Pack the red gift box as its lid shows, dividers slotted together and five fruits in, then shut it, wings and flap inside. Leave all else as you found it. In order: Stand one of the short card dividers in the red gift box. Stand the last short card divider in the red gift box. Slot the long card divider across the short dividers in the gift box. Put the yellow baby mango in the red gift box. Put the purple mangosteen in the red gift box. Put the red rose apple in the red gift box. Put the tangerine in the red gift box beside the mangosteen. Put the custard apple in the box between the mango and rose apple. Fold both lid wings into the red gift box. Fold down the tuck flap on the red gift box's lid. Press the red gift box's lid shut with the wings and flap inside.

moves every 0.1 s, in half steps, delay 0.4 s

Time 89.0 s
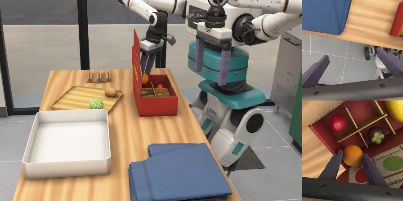C524 R496655643478597508449495414052e476576703 L554615549500600500455500589128e629553545

R500532500
R500524500
R502514500
hold
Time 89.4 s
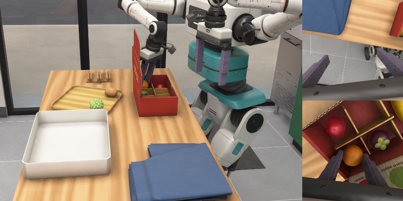C524 R496662643478597508449495414052e476580702 L554615549500600500455500589128e629553545

hold
hold
R500500500500500500500
hold
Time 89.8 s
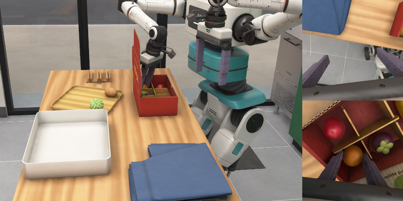C524 R496666643477597508449495414052e475582701 L554615549500600500455500589128e629553545

hold
hold
R500500500500500500510
R500500500500500500505
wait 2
R500490500
R500466500
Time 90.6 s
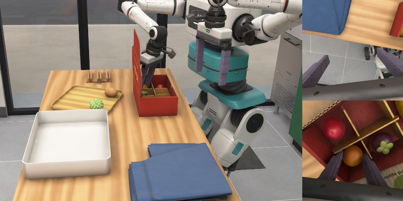C524 R496666643477597508449495414052e475582701 L554615549500600500455500589128e629553545

R504440501
R516420503
R525408510498502498503
R526408525497506495500
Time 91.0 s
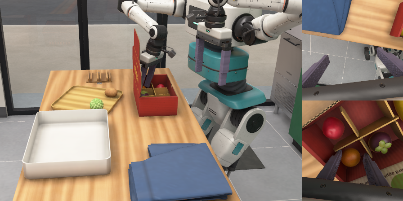C524 R496664643477597508449495414057e475582701 L554615549500600500455500589128e629553545

R522418536497510495508
R514436539497512495500
R506450536497512495500
R503456533497510495500
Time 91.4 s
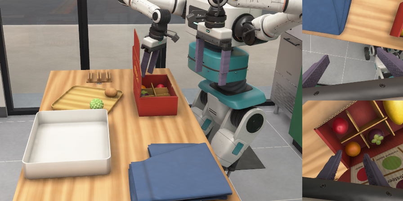C524 R500646644478597507448494415058e476574703 L554615549500600500455500589128e629553545

R501456533494510497504
R498454534494510497500
R496454534497512495500e508482552
R494456534497512495500e512480551
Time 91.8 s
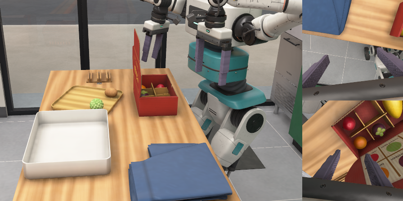C524 R503633652482598505441493420065e477567713 L554615549500600500455500589128e629553545

R487454532495512495500e512490553
R472452532493514495500
R453454525493516493503
R436466510493516493500
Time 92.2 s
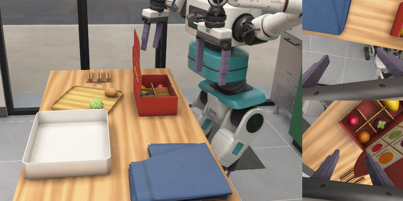C524 R502623660485599502434491425069e478563724 L554615549500600500455500589128e629553545

R428480492495516495500
R436494481495514495500
R446500473494512497500
R450502471494510497500
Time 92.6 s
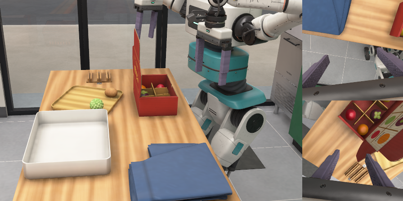C524 R495613666490599498426491433069e481563736 L554615549500600500455500589128e629553545

R447506467494512497500
R443512454492514497500e492504472
R440520443493516495500e490506462
R444528432491518494500e488512453
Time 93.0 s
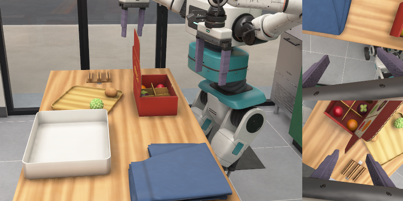C524 R481611661493600494419491441072e480566737 L554615549500600500455500589128e629553545

R453534431490516496500
R467532440492514497500
R476528447492512497500
R482528450492510497500
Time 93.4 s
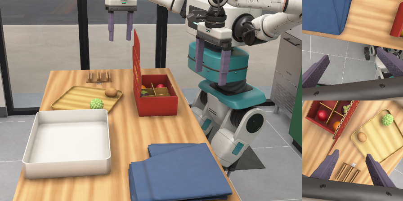C524 R469614651497599490413493451072e478567731 L554615549500600500455500589128e629553545

R482530452494510497500
R482530448494512497500
R485532445492512497500
R485534445492512497500
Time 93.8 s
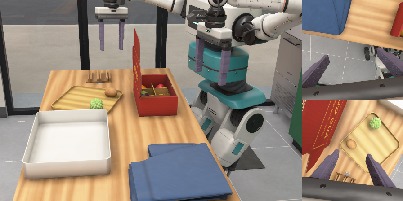C524 R461622637500599484408494461072e476572719 L554615549500600500455500589128e629553545

R482538440492514497500
R480548424493516495500
R481552418491516494500
R483546432492514497500
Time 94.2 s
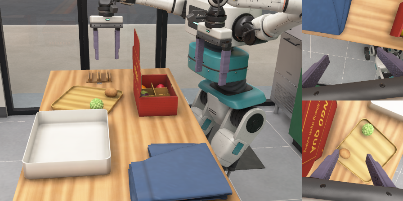C524 R458629625501598480405495470072e475576710 L554615549500600500455500589128e629553545

R487536447492512497500
R488532453494510497500
R489540458494510497500
R491556466
